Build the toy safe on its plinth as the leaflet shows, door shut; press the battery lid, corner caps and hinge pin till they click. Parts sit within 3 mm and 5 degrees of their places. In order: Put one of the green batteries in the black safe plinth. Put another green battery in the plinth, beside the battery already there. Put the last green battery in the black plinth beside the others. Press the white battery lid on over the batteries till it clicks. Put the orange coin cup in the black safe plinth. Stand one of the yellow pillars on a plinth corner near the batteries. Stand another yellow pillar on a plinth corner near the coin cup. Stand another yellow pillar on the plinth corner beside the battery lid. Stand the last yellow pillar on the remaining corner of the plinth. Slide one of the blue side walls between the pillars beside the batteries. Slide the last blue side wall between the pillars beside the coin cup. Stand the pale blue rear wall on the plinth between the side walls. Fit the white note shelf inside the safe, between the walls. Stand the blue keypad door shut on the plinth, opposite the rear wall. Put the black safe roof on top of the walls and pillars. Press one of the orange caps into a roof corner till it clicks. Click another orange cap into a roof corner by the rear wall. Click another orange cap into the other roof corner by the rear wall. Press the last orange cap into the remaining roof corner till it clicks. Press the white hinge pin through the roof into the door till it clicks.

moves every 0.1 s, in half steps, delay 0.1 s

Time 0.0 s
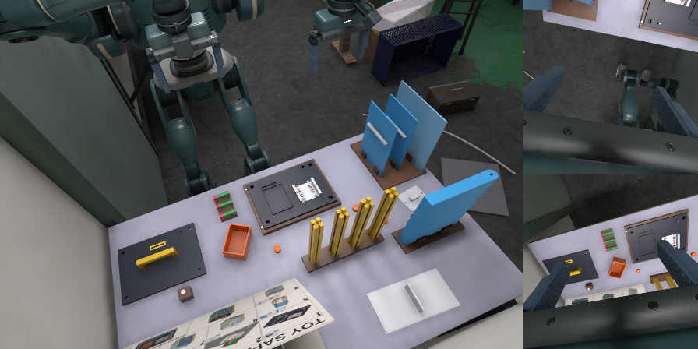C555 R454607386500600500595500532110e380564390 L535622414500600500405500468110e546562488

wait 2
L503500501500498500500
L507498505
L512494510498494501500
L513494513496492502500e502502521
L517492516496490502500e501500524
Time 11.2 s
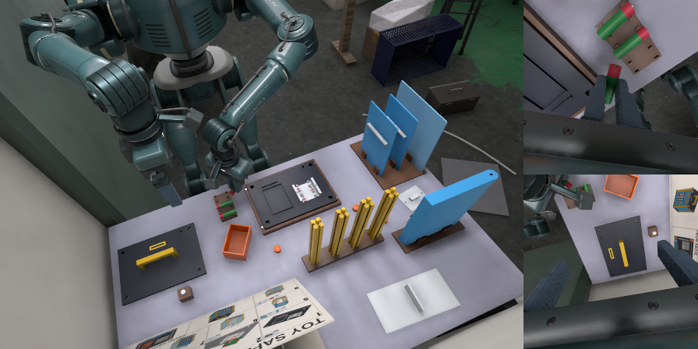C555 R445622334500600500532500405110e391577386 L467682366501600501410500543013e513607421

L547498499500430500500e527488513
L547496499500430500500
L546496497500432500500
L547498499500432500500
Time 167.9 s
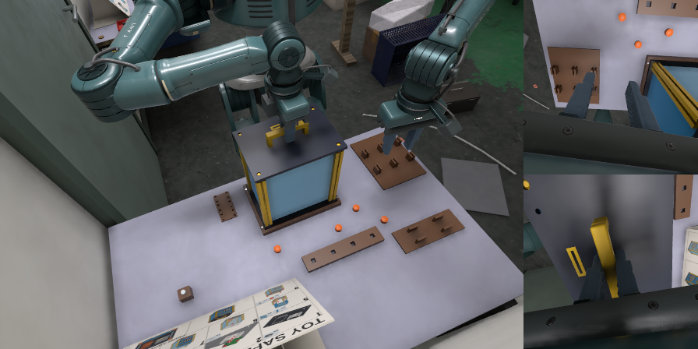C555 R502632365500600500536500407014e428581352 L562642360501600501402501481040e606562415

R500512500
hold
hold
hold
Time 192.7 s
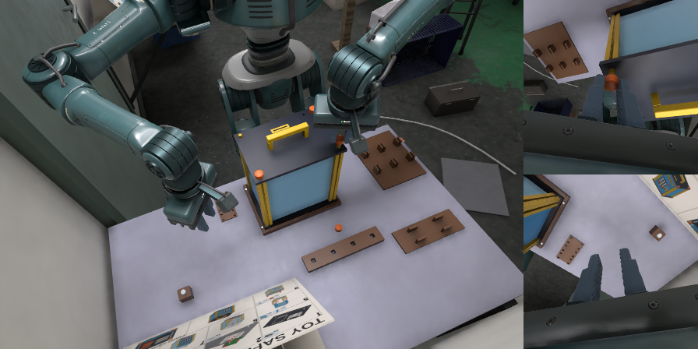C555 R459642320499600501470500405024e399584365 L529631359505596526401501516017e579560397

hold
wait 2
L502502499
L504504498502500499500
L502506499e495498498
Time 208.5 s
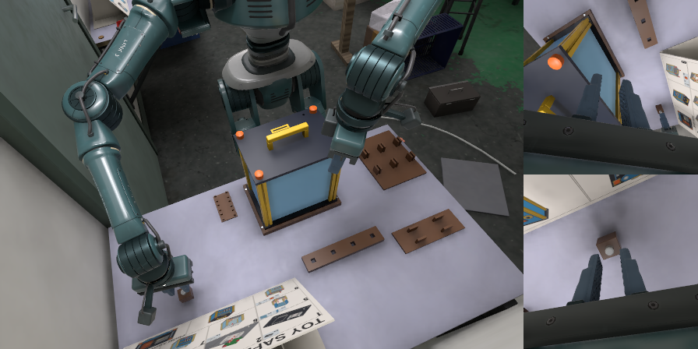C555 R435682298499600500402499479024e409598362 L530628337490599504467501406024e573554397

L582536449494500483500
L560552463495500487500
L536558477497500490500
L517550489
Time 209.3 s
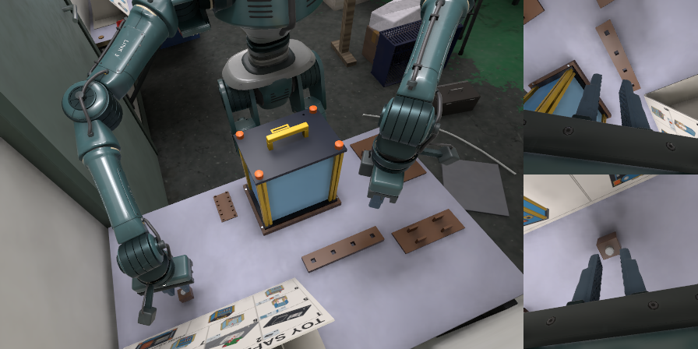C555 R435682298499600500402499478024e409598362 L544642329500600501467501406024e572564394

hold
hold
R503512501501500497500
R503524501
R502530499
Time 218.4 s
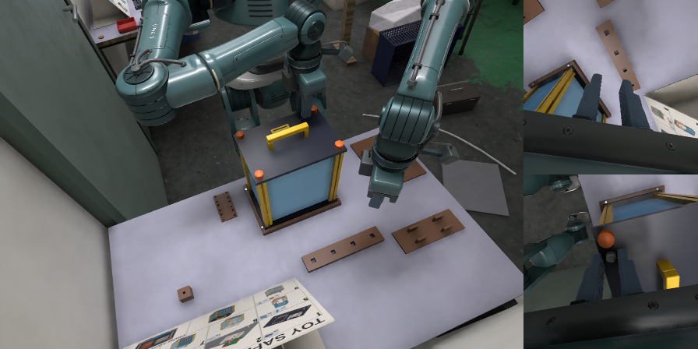C555 R512632386500600500536500407019e446581350 L544642329500600501467501406024e572563394

R479456495
R456458489
R432458481
R418454476
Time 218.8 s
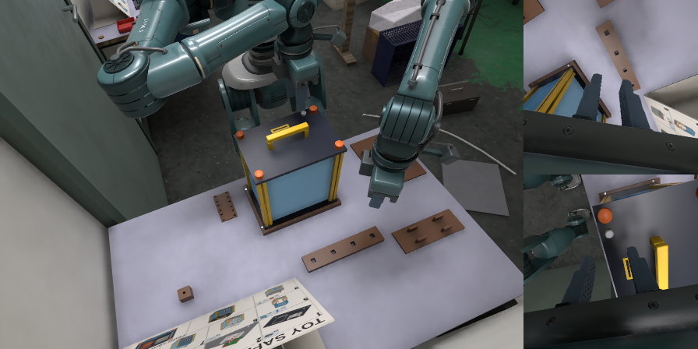C555 R504623383500600500536500407040e437577350 L544642329500600501467501406024e572563394

R416450475
R417450477
R429460480
R450472485
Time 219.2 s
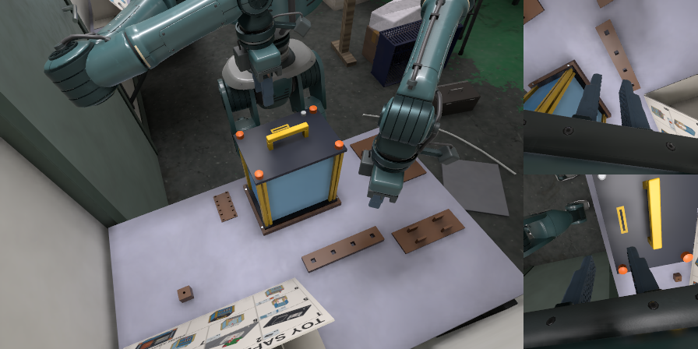C555 R487613378501600500536500407040e417573355 L544642329500600501467501406024e572563394

R473484491
hold
R498500501
hold
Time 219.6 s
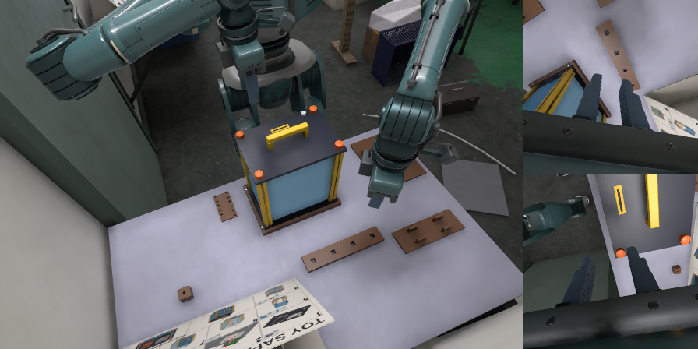C555 R484611377500600500536500407040e413572357 L544642329500600501467501406024e572563394

hold
hold
hold
hold
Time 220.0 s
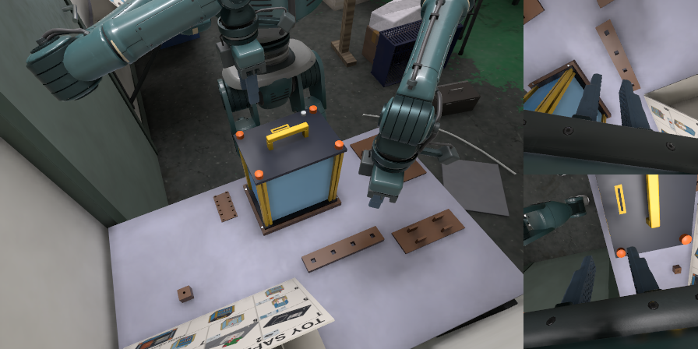C555 R484611378500600500536500407040e414572357 L544642329500600501467501406024e572563394

hold
hold
hold
hold
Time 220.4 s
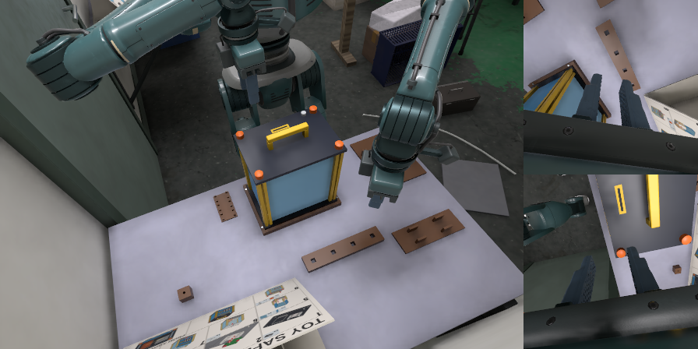C555 R484611378500600500536500407040e414572357 L544642329500600501467501406024e572563394

done
